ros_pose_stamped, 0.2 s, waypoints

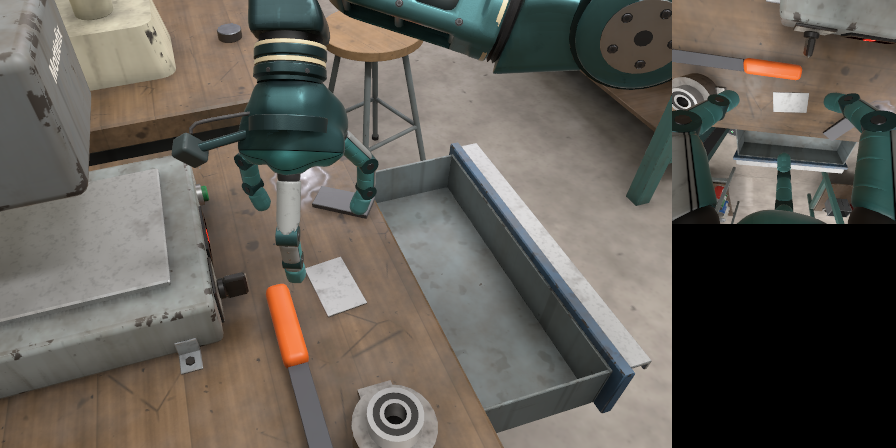R 332 502 141, 0 -2 -100, 92 -38 0, 104, tips 0 -64 153, 50 29 153, -50 29 153. Camera -62 574 530, 69 -18 -71, -29 -96 -3
pose: {position: {x: 0.3316, y: 0.5016, z: 0.1410}, orientation: {x: 0.832, y: 0.555, z: -0.005, w: 0.006}}
gripper: {position: 0.1036}
thumb: {thumb_x: 0.0000, thumb_y: -0.0638, thumb_z: 0.1529}
index: {index_x: 0.0504, index_y: 0.0291, index_z: 0.1529}
middle: {middle_x: -0.0504, middle_y: 0.0291, middle_z: 0.1529}

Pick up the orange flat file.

pose: {position: {x: 0.3243, y: 0.5054, z: 0.1318}, orientation: {x: 0.873, y: 0.488, z: -0.006, w: 0.006}}
gripper: {position: 0.0847}
thumb: {thumb_x: 0.0000, thumb_y: -0.0558, thumb_z: 0.1529}
index: {index_x: 0.0404, index_y: 0.0231, index_z: 0.1529}
middle: {middle_x: -0.0404, middle_y: 0.0231, middle_z: 0.1529}
